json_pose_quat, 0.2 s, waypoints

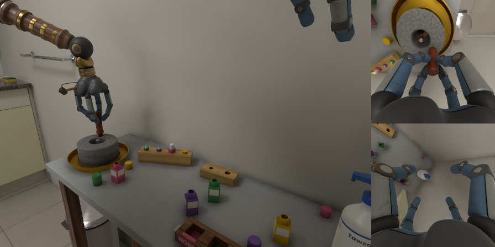R 643 -269 522, 50 -2 -87, 18 -98 13, 120, tips 0 -70 179, 70 0 179, 0 70 179, -70 0 179. L 411 520 164, 9 1 -100, -88 46 -7, 21, tips 0 19 178, 21 0 178, 0 -21 178, -19 0 178. Camera 213 -442 469, 53 78 -34, 83 -56 1
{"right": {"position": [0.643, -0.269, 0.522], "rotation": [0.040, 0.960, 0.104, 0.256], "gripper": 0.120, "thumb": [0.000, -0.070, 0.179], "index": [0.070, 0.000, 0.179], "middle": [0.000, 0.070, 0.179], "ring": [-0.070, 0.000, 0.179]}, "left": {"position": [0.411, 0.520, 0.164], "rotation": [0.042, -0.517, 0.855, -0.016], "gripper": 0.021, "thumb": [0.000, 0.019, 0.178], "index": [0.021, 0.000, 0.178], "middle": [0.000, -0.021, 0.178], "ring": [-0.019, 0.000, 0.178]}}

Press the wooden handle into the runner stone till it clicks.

{"right": {"position": [0.643, -0.269, 0.521]}, "left": {"position": [0.410, 0.520, 0.149], "gripper": 0.006, "thumb": [0.000, -0.003, 0.165], "index": [-0.013, -0.001, 0.156], "middle": [0.000, 0.012, 0.156], "ring": [0.012, 0.001, 0.157]}}
